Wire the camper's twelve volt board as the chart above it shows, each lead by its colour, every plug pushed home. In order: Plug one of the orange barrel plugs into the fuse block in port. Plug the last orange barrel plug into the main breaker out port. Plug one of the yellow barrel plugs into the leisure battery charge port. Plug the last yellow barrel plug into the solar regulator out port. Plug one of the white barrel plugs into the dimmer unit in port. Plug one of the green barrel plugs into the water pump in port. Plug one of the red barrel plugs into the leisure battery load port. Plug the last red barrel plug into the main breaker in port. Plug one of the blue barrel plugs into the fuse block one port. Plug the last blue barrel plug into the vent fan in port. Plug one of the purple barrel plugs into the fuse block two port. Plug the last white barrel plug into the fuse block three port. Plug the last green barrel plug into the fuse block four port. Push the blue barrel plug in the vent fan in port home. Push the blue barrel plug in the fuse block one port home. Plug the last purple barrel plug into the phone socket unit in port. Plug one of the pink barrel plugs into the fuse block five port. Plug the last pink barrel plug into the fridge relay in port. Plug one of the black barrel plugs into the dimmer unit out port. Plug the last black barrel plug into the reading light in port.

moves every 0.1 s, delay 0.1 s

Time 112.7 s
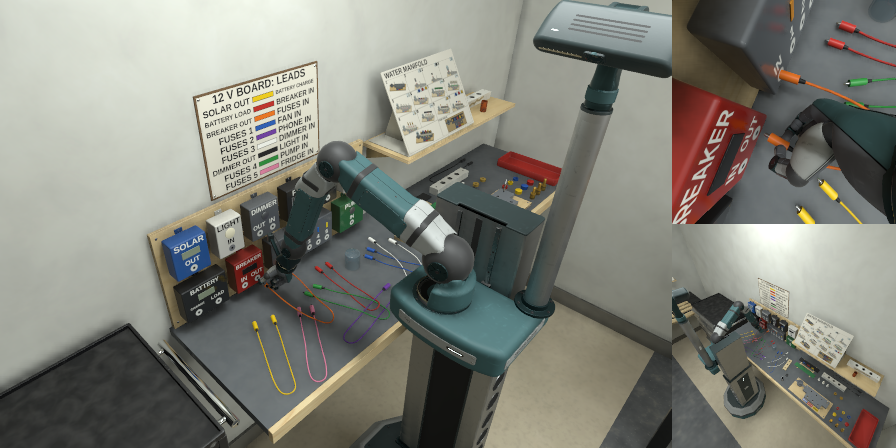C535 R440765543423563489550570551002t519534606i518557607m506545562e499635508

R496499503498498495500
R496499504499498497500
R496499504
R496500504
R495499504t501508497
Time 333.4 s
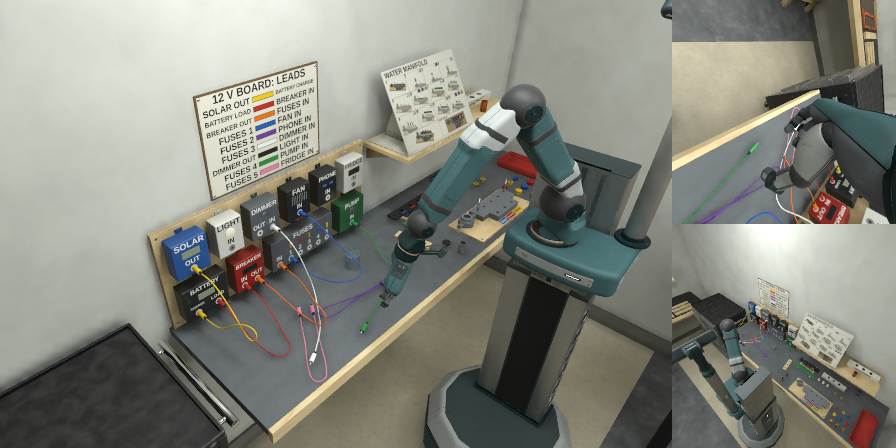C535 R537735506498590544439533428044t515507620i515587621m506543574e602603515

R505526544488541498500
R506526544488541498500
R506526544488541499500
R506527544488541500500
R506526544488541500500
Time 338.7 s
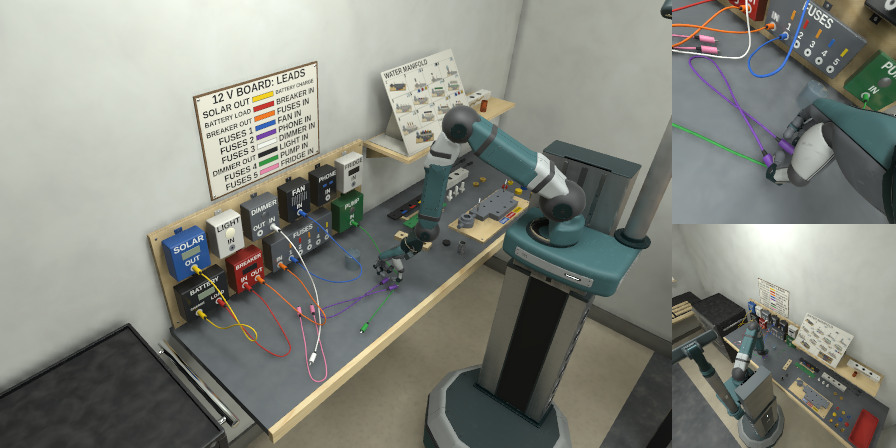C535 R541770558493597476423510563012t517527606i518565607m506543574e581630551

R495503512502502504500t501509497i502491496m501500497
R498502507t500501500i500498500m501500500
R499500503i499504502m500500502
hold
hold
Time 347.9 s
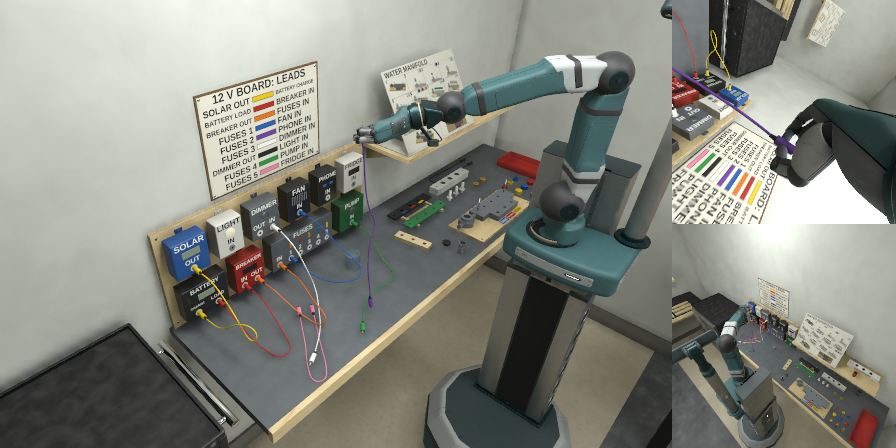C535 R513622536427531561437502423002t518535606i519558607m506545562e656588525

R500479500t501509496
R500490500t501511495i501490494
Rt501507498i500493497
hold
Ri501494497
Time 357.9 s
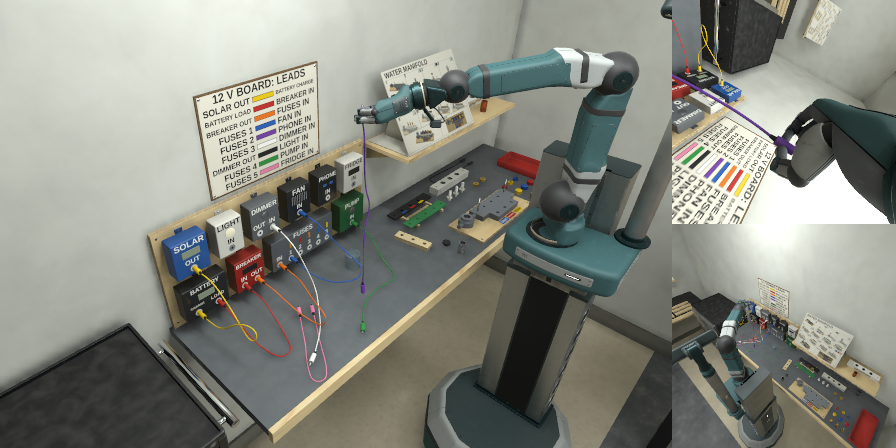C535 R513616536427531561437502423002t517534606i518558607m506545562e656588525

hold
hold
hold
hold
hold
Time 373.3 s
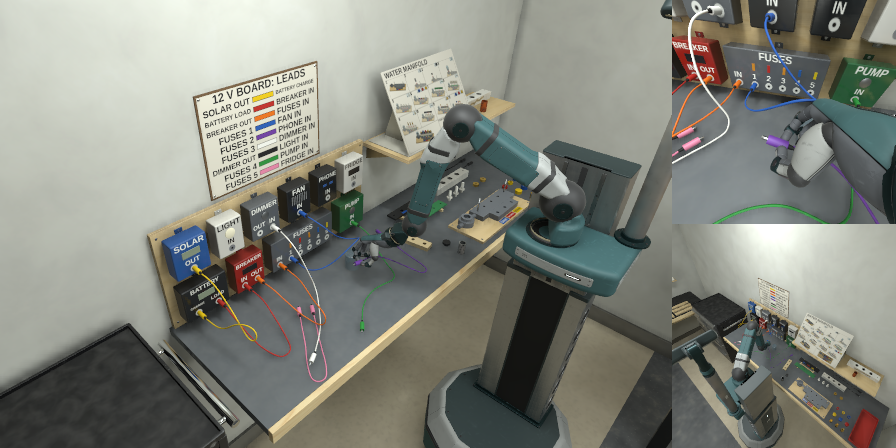C535 R514752563454581464451511587002t517534607i519557608m507546562e583625549

R481488522475528500500t502511495i502491495
R482495520473531500500t502512493i502489494
R483499520473533500500t502514492i502488493
R482500521473535499500t502515492i502486492
R481502520474536499500t502516491i503485491
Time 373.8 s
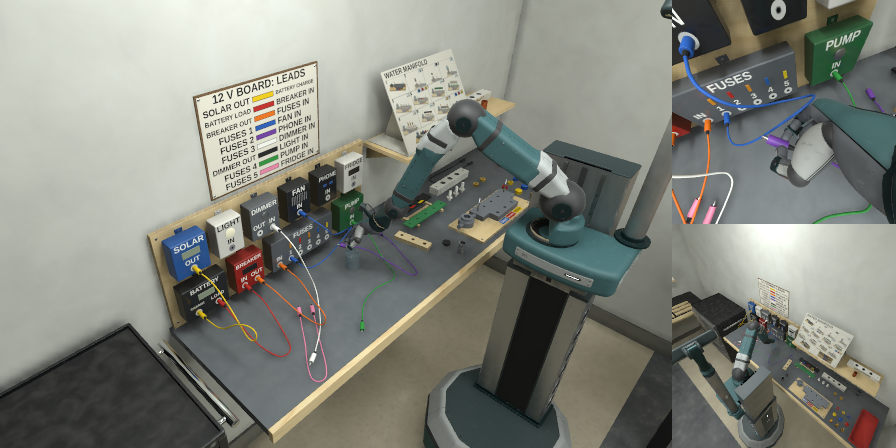C535 R504748573433564461497550587001t517535606i518557608m507546562e583626551

R479503517476536499500
R474508513476536498500
R468514506478534497500
R463525493485522498500
R462532482492510499500
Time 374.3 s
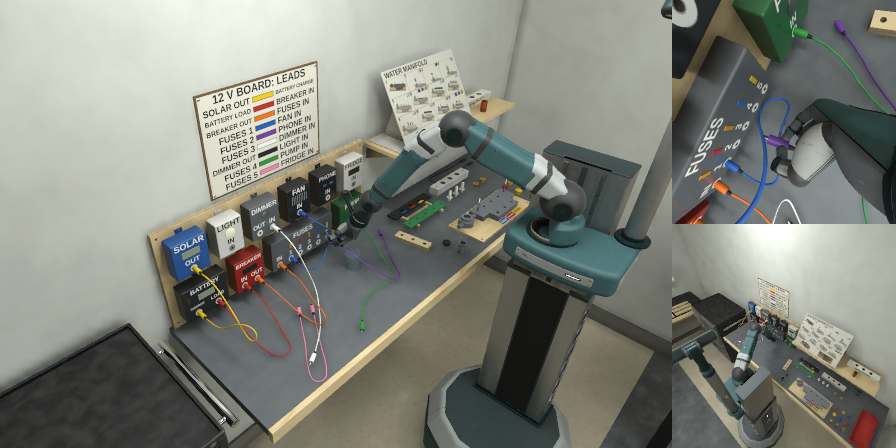C535 R489752579417554484543579545001t517535606i519557607m507546562e576639551

R466530485
R471522494499500500500
R480513503
R488507507
R494502505500501501500t503515492i503487492
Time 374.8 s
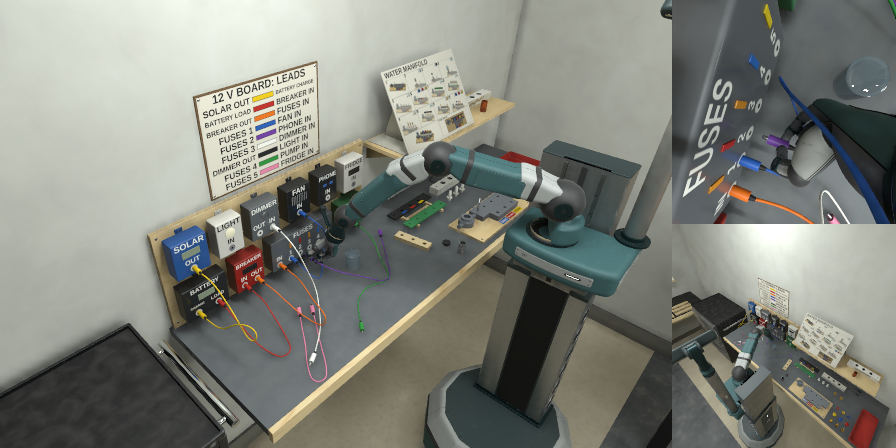C535 R474765576417554485546580539001t517535606i518557607m507546562e569657550

R498500502t502511495i502491495
Rt501508497i501493497
hold
Rt501508496
hold
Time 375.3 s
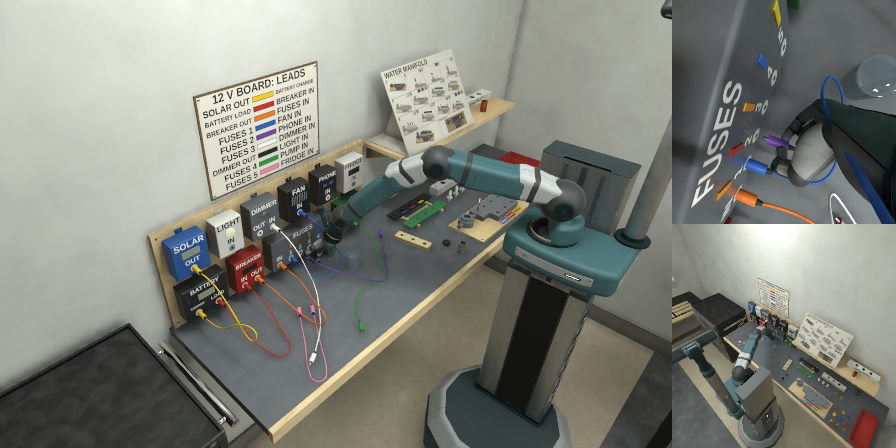C535 R473765577417553486545581538002t517534607i518557608m507546562e569657550

hold
R498499502500499497500
R496498503499498494500
R495499504500498495500
R495499505500499498500
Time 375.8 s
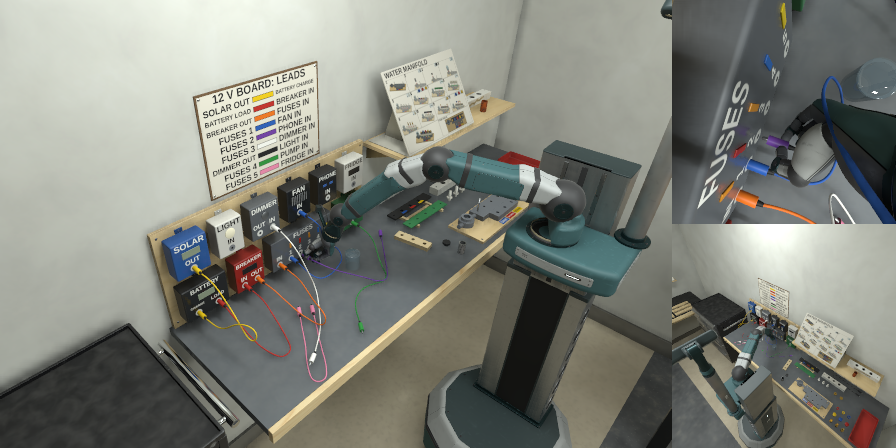C535 R472764577420558484549578539002t517534607i518557608m507546562e569660550

R495499505
R495499504
R496499503t503510495i502491495
Rt503511494i502489494
Rt503513494i502488493
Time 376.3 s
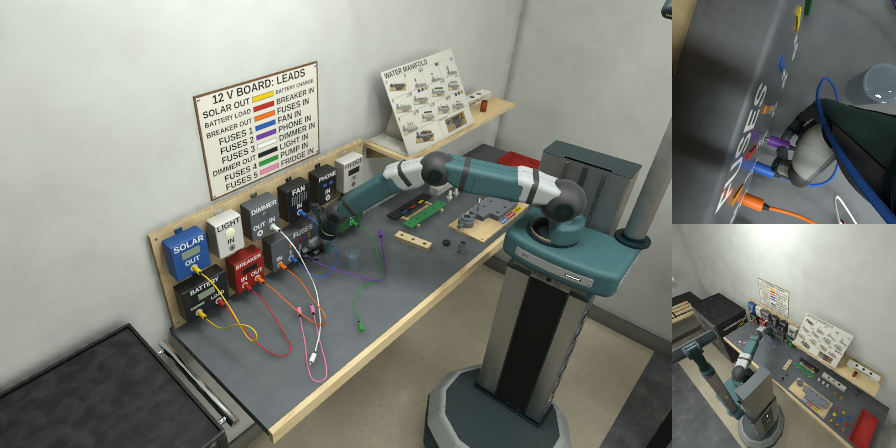C535 R471765579420558484549578539002t516535606i518557608m507546562e569662551

Rt503514493i503487493
Rt503516492i503486492
Rt504516491i504485491
Ri503485491
hold
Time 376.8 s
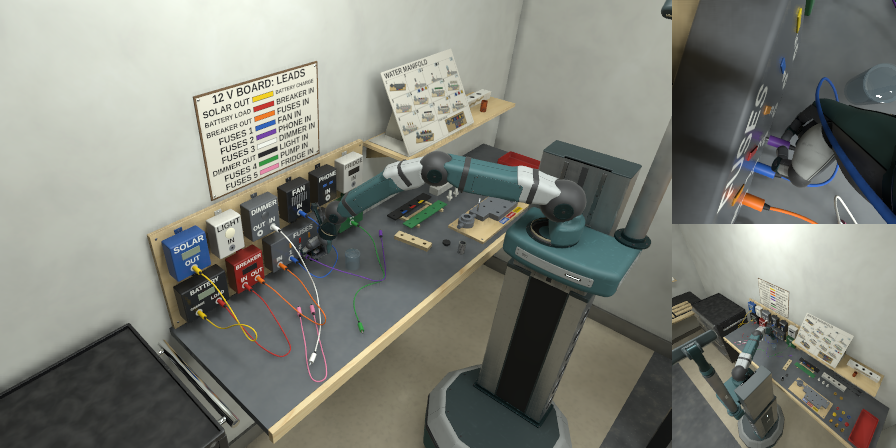C535 R471764579420558484549578539001t516535606i518557608m507546562e569662551

R496500503
R494500504500501500500
R493499505
R492498506
hold
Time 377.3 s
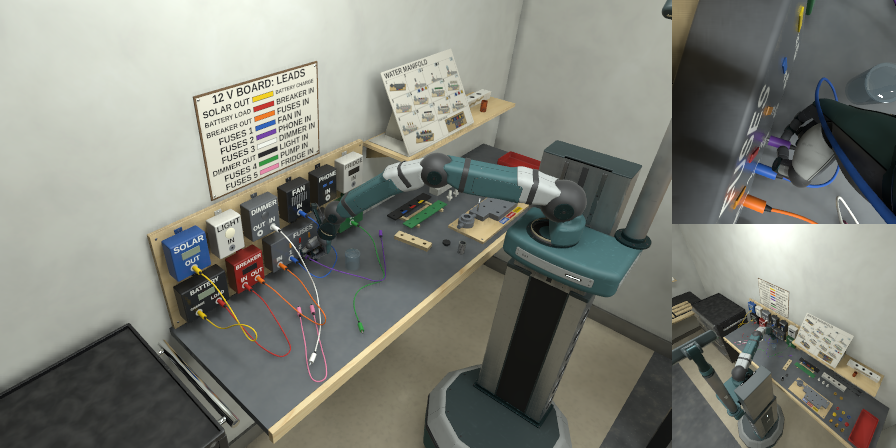C535 R470765579421559484550578539001t515536606i519557608m507546562e569664551

hold
R493498504
hold
hold
R492497504500502502500
R492497503500503504500
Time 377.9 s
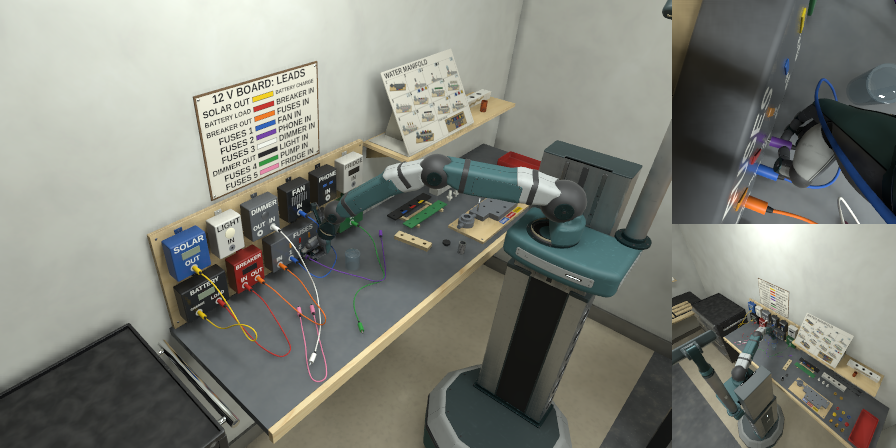C535 R470765580419557486549579537001t513536606i519558608m507546562e569664551

R492496504500503505500
R491496504500503505500
hold
hold
hold
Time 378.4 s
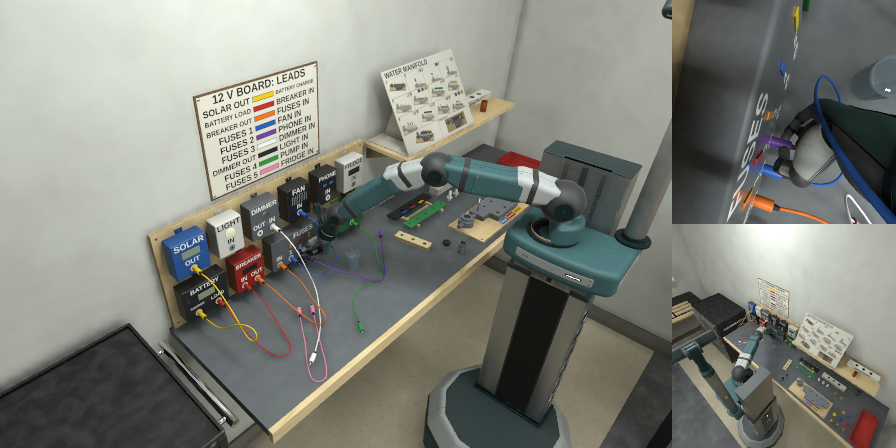C535 R469764580416554489547581536001t514536606i519558608m507546562e569663551

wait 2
R495498502t504512494i502488493
Rt501504498i500496498
R496498501t500499500i500501500
R498498500t500496501i498502500
R501496501t500495501i499504500
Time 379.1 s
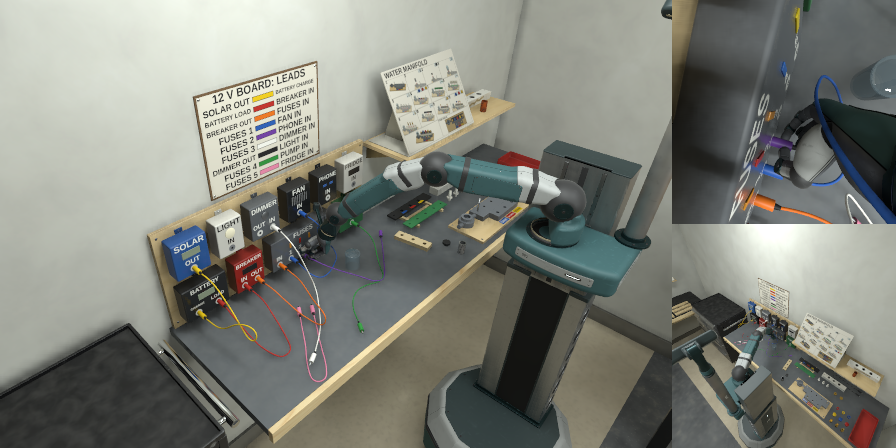C535 R469764581416553489546581536005t514533606i519561608m507546562e569662551

R507493501500500500500t502493501i499506499m500499505
R516488499500501500500t503497500i499505499m500499506
R522484495t503499500i499502500m500500506
R525483489m500500506
R525484484500499499500t501500500m500499505
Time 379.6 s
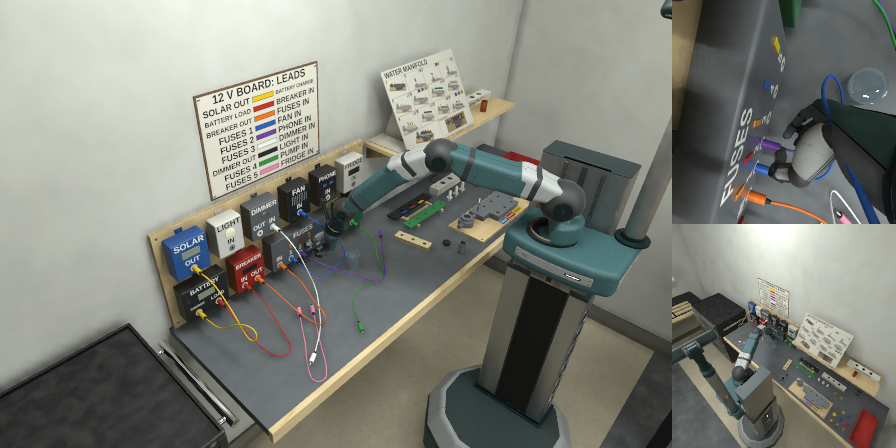C535 R477758579416553489546581535011t516529606i518565608m507545570e572649551

R522485482500498499500m500499504
R519485483500498499500
R518481481500497500500
R519476477500497500500
R521473473500497500500
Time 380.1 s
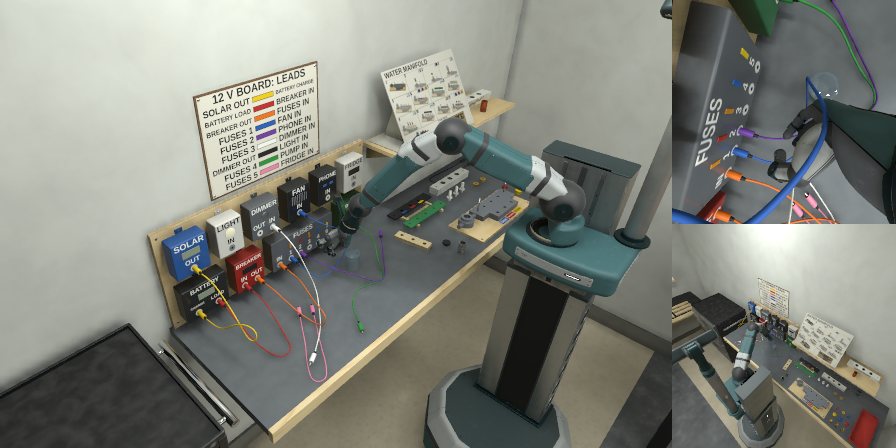C535 R488748569416553486545581537010t517529606i518565608m507544574e577632546

R522473471500496499500
R522475469500495499500
R520478466500495499500
R518482463500494500500
R517486460500493500500
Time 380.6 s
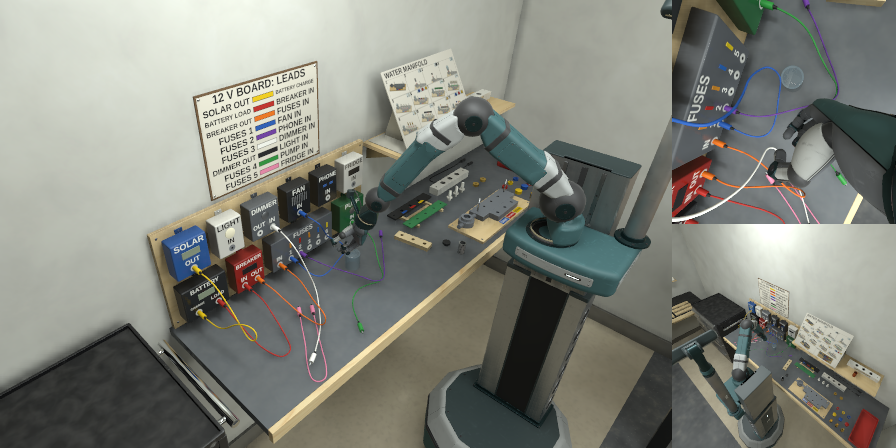C535 R500735550418553478541581542010t517529606i518565608m507544574e587617537

R517489458500492500500
R515491457501490500500
R509499454504483501500
R501509452509474503500
R490522455513466506500
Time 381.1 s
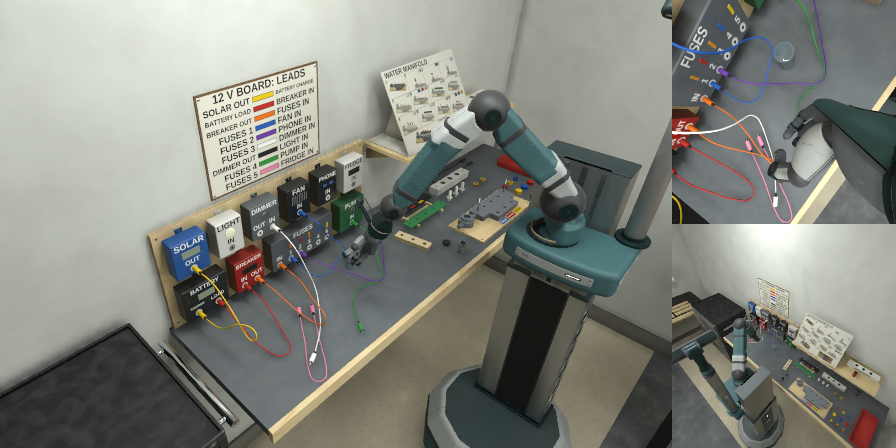C535 R505734528425553460526579556010t517529606i518565608m507544574e590612528

R482530459517462508500
R478534462519461509500
R478535463520461510500
R478535463521462510500
R477534463522462511500
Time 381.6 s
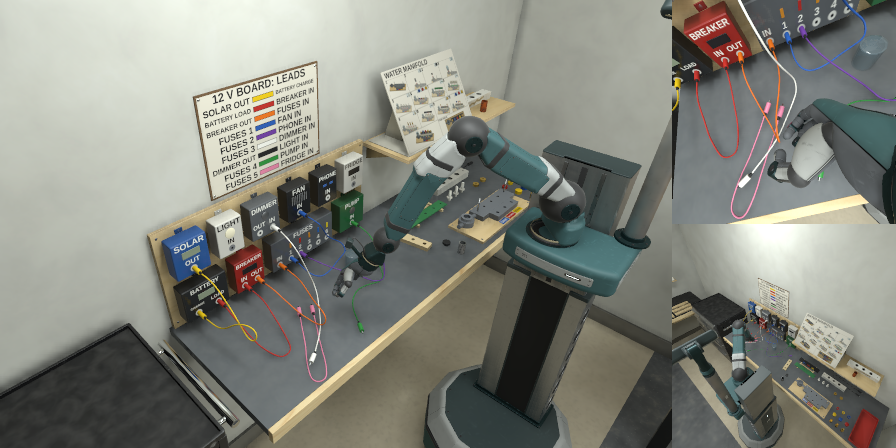C535 R494753506458565436460550577010t517529606i518565608m507544574e577629521

R476534464523463512500
R477534465523465512500
R479531467522468511500
R482526471519473510500
R487519480514481508500
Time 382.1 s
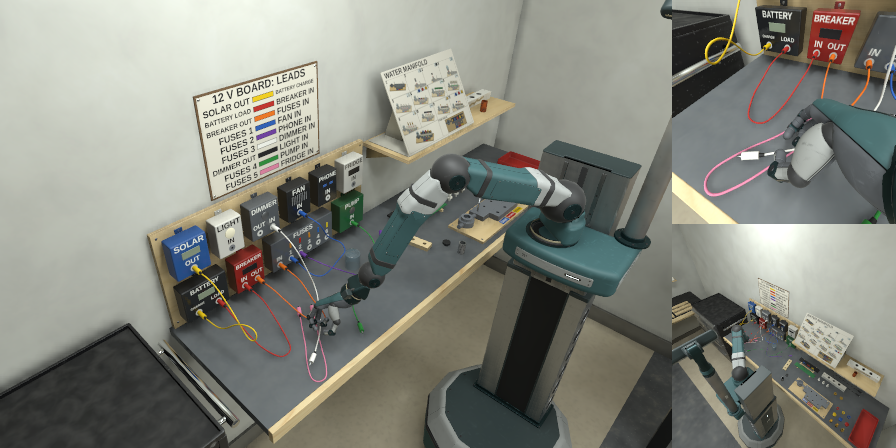C535 R484770489479582447415512552010t517529606i518565608m507544574e569649513

R492512487509488506500
R496506494504494503500
hold
hold
hold
R499504496500499500500
